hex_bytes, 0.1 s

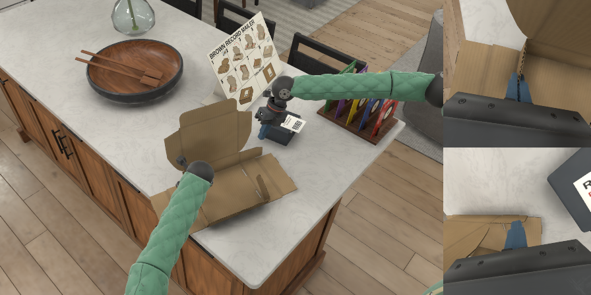R 149 1039 1033, -32 93 -17, 81 36 47, 0. L -106 1096 822, -20 90 40, 90 0 44, 2. Base. Camera 2049, 0 73 68, 100 0 0

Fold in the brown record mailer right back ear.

7EA81491B81281981CFFF800800800800800800FFF800800800
